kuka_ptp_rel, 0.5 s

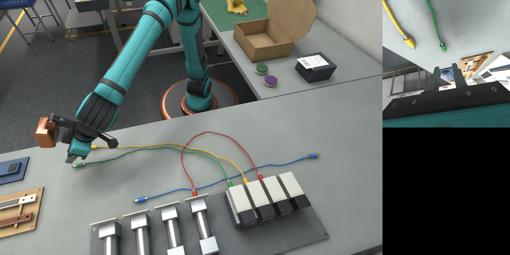R joints 21 10 96 -42 53 74, 751 -387 75, 19 -65 -74, 96 27 1, 30. Camera 1035 35 625, -60 -6 -80, -7 100 -3

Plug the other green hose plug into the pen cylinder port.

PTP_REL {A1 -0.16, A2 0.15, A3 0.35, A4 -0.39, A5 0.02, A6 0.97}
